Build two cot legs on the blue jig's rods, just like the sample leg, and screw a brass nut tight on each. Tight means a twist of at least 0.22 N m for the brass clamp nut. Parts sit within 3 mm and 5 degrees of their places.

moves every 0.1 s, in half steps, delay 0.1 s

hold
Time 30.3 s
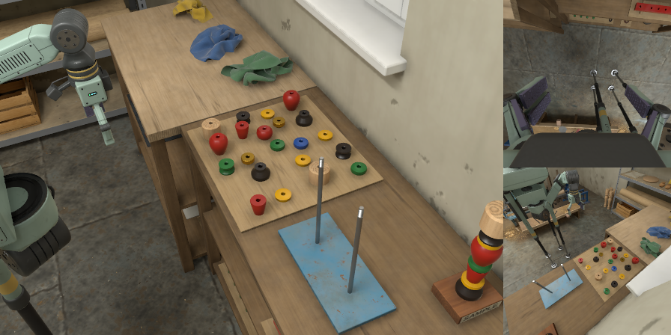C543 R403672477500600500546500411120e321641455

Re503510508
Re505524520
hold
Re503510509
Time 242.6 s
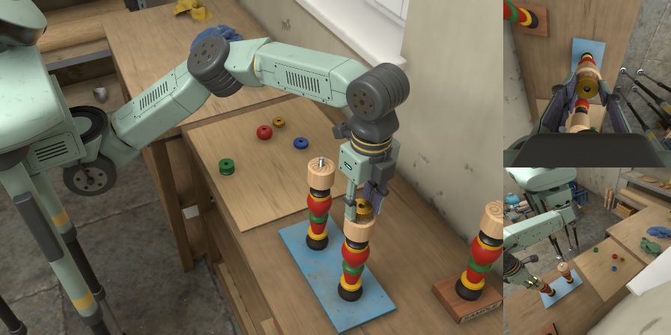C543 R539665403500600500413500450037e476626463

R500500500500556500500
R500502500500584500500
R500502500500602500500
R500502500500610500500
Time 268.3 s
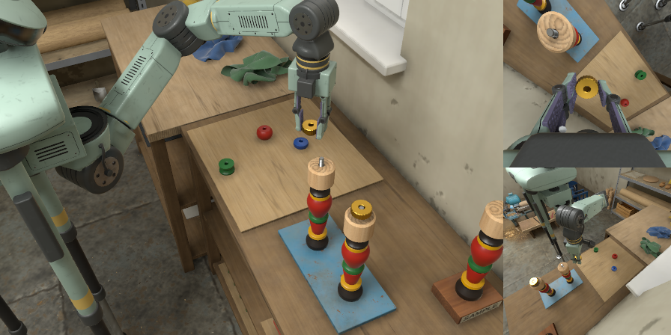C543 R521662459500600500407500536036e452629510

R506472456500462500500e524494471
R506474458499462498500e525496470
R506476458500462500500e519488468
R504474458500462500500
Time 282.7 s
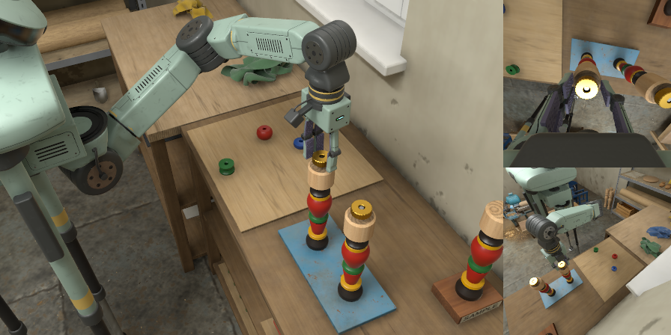C543 R525665438500600500569500427046e464631498

R500500500500390500500
R500500500500388500500e500502500
R500500500500388500500
R500502500500388500500e503506501
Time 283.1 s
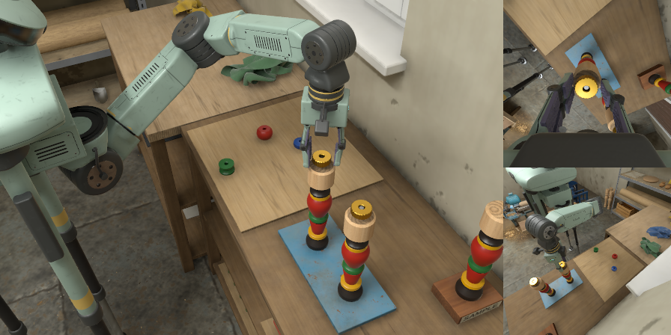C543 R525665438500600500600500491046e463630498

R500500500500388500500
R500500500500386500500e503504501
R499498503500390500500e501500502
R500500500500388500500e503504501
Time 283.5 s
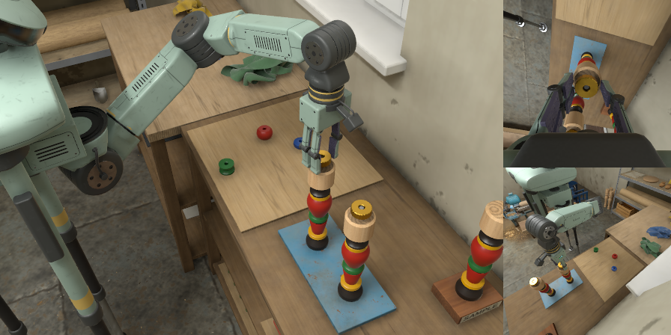C543 R525665438500600500574500568046e463630498

R500500500500390500500e499498498
R500500500500390500500e502502499
R500500500500390500500e503502501
R500500500500390500500e504506501
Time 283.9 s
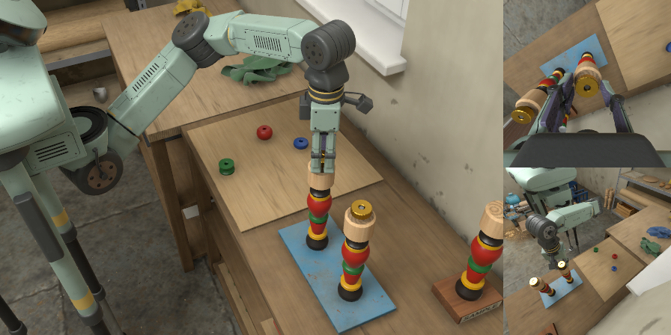C543 R525665438500600500500500600046e463630498

R500500500500388500500e500500500
R499500498500390500500e500502500
R497500499500388500500e499498498
R500500500500388500500e502502499
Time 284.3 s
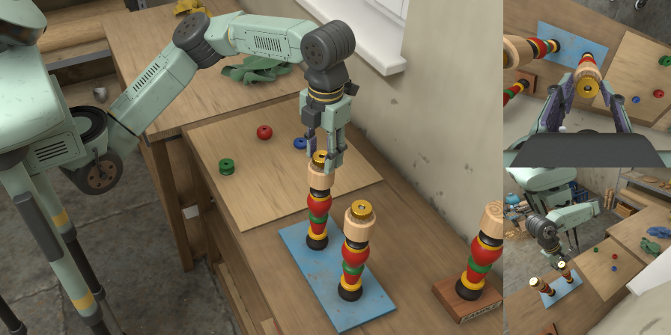C543 R525665438500600500419500559046e463631498

R500500500500388500500
R500500500498388501500e500498500
R500500500500392500500
R502500499500406500500e492488496
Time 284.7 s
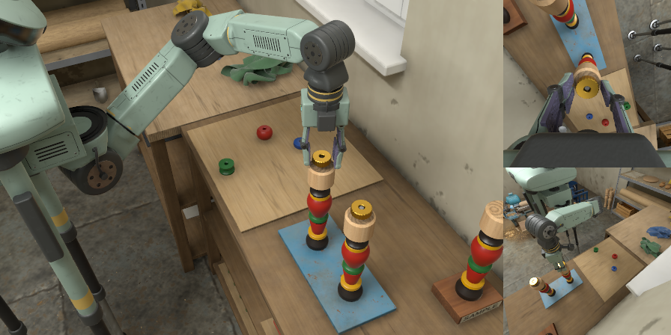C543 R525665438500600500400500490046e463630498

R500500500500428500481
R500500500498458501500
R501502502500484500500
R500502500500498500500
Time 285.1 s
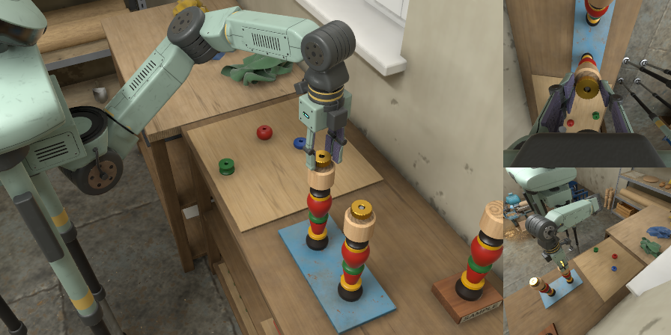C543 R525665438500600500415500448037e461627497

R500502500500506500500
R500502500500530500500
R500502500500560500500
R500502500500586500500
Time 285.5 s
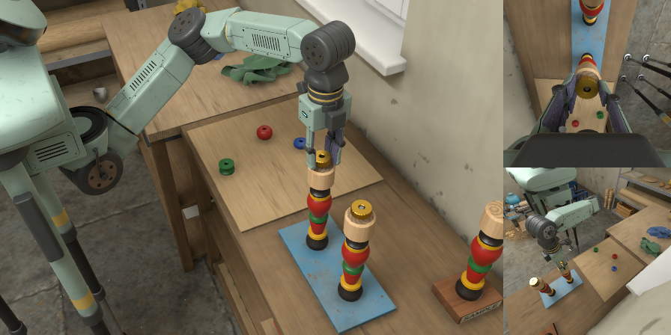C543 R525665438500600500408500461037e462628498

R501502502500602500500
R501502502500610500500
R503502501500612500500e522536503
R503502501500612500500
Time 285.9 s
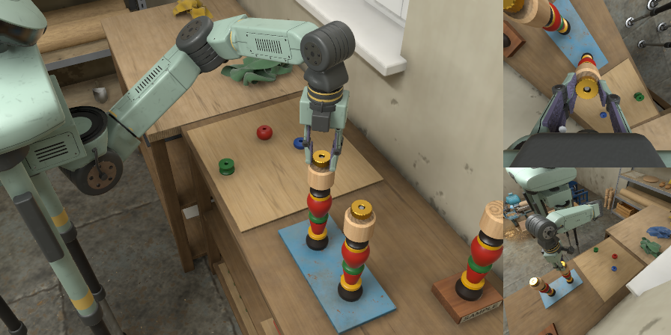C543 R525665438500600500406500535036e465633499

R503502501500612500500
R503502501500612500500e508516499
R503502501500612500500e502506499
R504502501500612500500e502506499
